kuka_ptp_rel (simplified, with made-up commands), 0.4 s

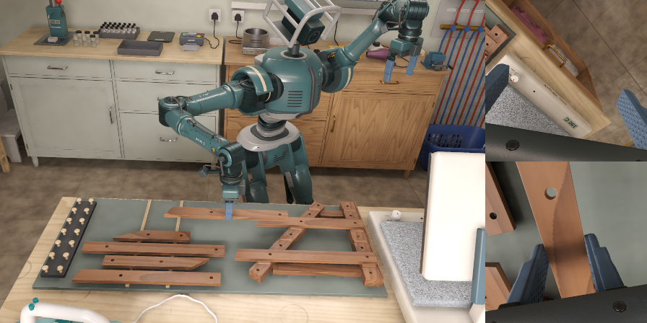R joints 75 92 -77 101 90 -88 -46, 358 -512 106, 0 0 -100, -82 58 0, 38. L joints 152 19 -122 75 -35 102 -135, 414 117 451, 1 0 -100, 0 100 0, 110. Torso joints 408. Base. Camera 1171 -1106 952, -66 51 -55, 59 81 5

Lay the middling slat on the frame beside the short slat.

R: PTP_REL {A1 4.44, A2 -13.92, A3 -2.53, A4 -2.53, A5 -2.18, A6 -2.55, A7 11.11}
R: GRIP(35.4)
L: PTP_REL {A1 0.02, A2 0.05, A3 0.00, A4 0.10, A5 -0.01, A6 -0.05, A7 0.03}
